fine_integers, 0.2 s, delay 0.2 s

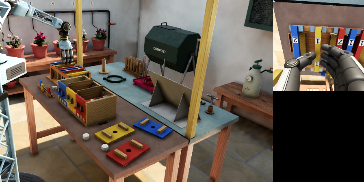R 882 44 171, 0 -1 -100, -61 -80 0, 13, tips 0 -20 176, 30 17 178, 0 17 178, -30 17 178. Base. Camera -967 -969 832, 90 20 -40, 25 -97 7
88154,4415,17119,29718,-10034,34,1343,0,-1966,17634,3034,1674,17804,0,1708,17814,-3034,1681,17792,0,0,0

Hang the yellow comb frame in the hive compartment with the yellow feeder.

88117,4402,16693,29724,-10036,46,1004,0,-1663,17533,3034,1475,17804,0,1508,17814,-3034,1581,17792,-3,0,-1
